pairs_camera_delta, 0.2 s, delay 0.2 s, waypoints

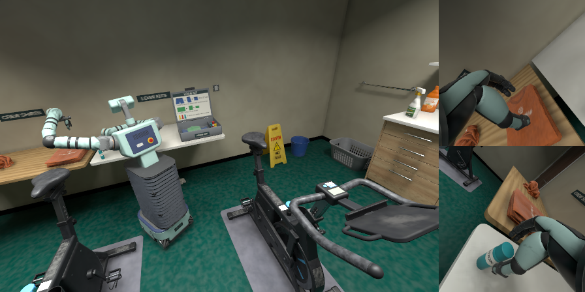R -1120 41 1711, -4 89 45, -100 -1 -7, 56, tips 13 5 105, 18 73 105, 4 74 105. L -1284 -162 1568, 0 80 59, 45 53 -72, 50, tips 13 -8 104, 18 -71 105, 3 -70 105. Base. Camera 822, -8 -89 -46

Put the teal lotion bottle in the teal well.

R: position x=+1 y=+11 z=+5 rotation rx=+0.3 ry=+0.5 rz=+0.1 thumb thumb_x=+0 thumb_y=+0 thumb_z=+0 index index_x=+0 index_y=+0 index_z=+0 middle middle_x=+0 middle_y=+0 middle_z=+0 | L: position x=-1 y=+0 z=+0 rotation rx=-0.2 ry=+0.1 rz=-0.1 grip=+1 thumb thumb_x=+0 thumb_y=+0 thumb_z=+0 index index_x=+0 index_y=+0 index_z=+0 middle middle_x=+0 middle_y=+0 middle_z=+0 | base forward=+0 left=+0 turn_left=+0.0
